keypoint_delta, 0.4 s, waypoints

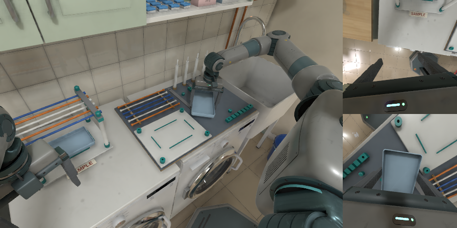R 219 659 754, 0 100 1, -99 0 12, 119. L -253 471 163, 0 100 0, 58 0 82, 128. Base. Camera 736, 5 70 71, 100 -7 0

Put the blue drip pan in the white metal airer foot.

R378503381468500431532499564 L500500499500501501500501501 B500500500
